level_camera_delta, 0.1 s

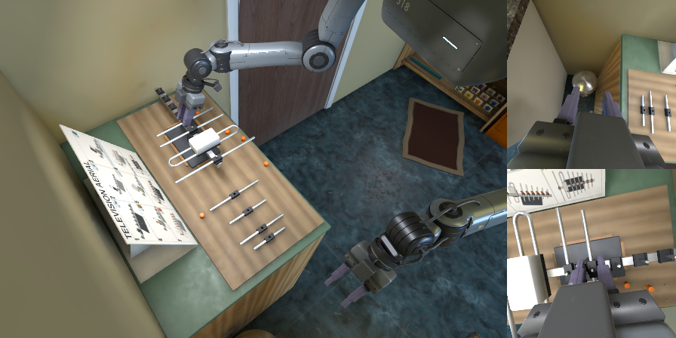R -202 839 729, -30 93 -23, -61 0 79, 24. L 224 760 162, -53 77 -36, -57 0 82, 44. Base. Camera 967, 3 84 54, 100 -4 0

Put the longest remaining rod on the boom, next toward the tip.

R500492500500500500506 B500500500
